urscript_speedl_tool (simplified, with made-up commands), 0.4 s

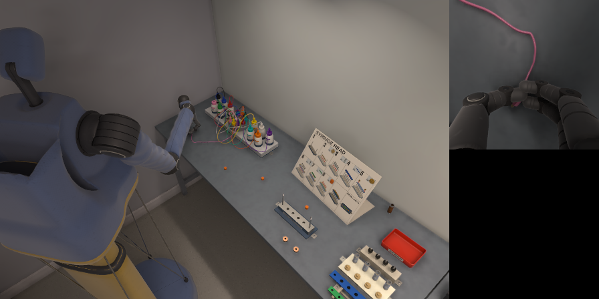R -374 1389 1603, 0 100 1, -96 0 -29, 0, tips 0 -6 158, 15 1 159, -15 8 160. Base. Camera 1402, -7 70 71, 99 10 0

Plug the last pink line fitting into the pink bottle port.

speedl(in_tool([0.000, 0.000, 0.000, 0.00, 0.00, 0.00]), a=5)
rq_move(255)
set_thumb([0.000, -0.073, 0.037])
set_index([0.000, 0.074, 0.028])
set_middle([0.000, 0.058, 0.026])
set_base([0.000, 0.000, 0.000])
